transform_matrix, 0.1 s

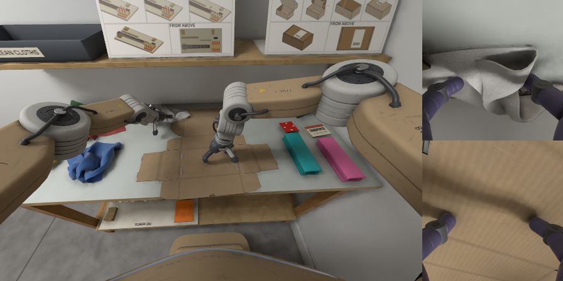R 444 -44 819, 21 12 -97, -45 89 1, 80, tips 0 -48 146, 0 48 147. L 711 233 815, 73 3 -68, -4 100 0, 63, tips 0 40 146, 0 -39 146. Base. Head -3 49. Camera 104 -3 1309, 66 -3 -75, -5 -100 0
right matrix: -0.865 -0.455 0.210 0.444 -0.440 0.891 0.116 -0.044 -0.240 0.008 -0.971 0.819; gripper: 0.080; thumb: 0.000 -0.048 0.146; index: 0.000 0.048 0.147
left matrix: -0.681 -0.039 0.731 0.711 -0.025 0.999 0.030 0.233 -0.732 0.002 -0.681 0.815; gripper: 0.063; thumb: 0.000 0.040 0.146; index: 0.000 -0.039 0.146
base: 0.000 0.000 0.000
head: -0.051 0.852

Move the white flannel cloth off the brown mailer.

right matrix: -0.867 -0.456 0.203 0.444 -0.439 0.890 0.122 -0.044 -0.237 0.017 -0.971 0.811; gripper: 0.082; thumb: 0.000 -0.049 0.147; index: 0.000 0.049 0.147
left matrix: -0.681 -0.039 0.731 0.711 -0.025 0.999 0.030 0.232 -0.732 0.002 -0.682 0.815; gripper: 0.054; thumb: 0.000 0.035 0.146; index: 0.000 -0.034 0.146
